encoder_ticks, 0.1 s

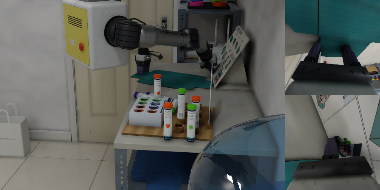R joints 80 -6 -112 37 76 -41 12, 744 46 896, 56 14 -82, 62 -73 29, 0. L joints 79 58 -106 112 79 -69 -2, 431 292 875, -7 -4 -100, -85 -53 8, 63. Torso joints 362. Base. Camera -741 -1607 1528, 49 80 -34, 85 -53 0
2959,1981,777,2466,2912,1580,2188,0,2950,2706,842,3325,2951,1259,2027,63,362,0,0,2048

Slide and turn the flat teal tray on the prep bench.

2952,1982,775,2437,2907,1600,2165,0,2942,2699,842,3328,2969,1261,2030,59,361,0,0,2048
